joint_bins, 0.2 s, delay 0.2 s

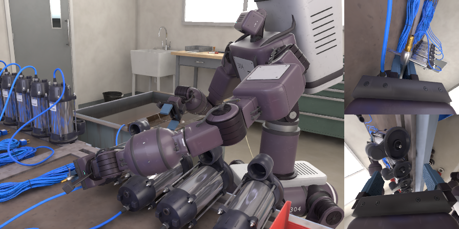R joints 26 33 -23 134 -145 61 91, 532 -76 171, 52 65 -55, -37 -40 -84, 94. L joints 74 51 -62 52 -35 25 9, 893 275 102, 65 -60 -48, 32 -35 88, 10. Torso joints 142. Camera 768 1205 573, -19 -94 -28, -98 18 3

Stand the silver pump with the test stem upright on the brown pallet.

128 128 128 128 128 128 128 255 151 147 92 161 115 95 150 1 128
